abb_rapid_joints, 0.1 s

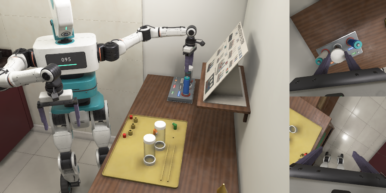R joints 95 7 -75 70 -91 106 -117, 508 -16 252, 0 0 -100, 0 -100 0, 128. L joints 86 136 -83 67 92 -95 -18, -67 755 182, 0 0 -100, 77 -64 1, 57. Torso joints 389. Base. Camera 1506 192 985, -84 14 -53, 17 99 -1
T_ROB_R: MoveAbsJ [95.1,7.4,-74.9,69.5,-90.8,106.4,-117.2], vmax, fine, tool0;
T_ROB_R: g_MoveTo 128.0;
T_ROB_L: MoveAbsJ [85.6,135.9,-82.7,66.9,91.6,-95.2,-18.2], vmax, fine, tool0;
T_ROB_L: g_MoveTo 56.9;
Set_torso [389.3];
Set_base [0.0,0.0,0.0];

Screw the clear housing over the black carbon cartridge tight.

T_ROB_R: MoveAbsJ [95.1,7.3,-75.0,69.3,-90.8,106.4,-117.3], vmax, fine, tool0;
T_ROB_L: MoveAbsJ [85.7,135.9,-82.6,67.5,91.0,-94.6,-43.6], vmax, fine, tool0;
T_ROB_L: g_MoveTo 50.8;
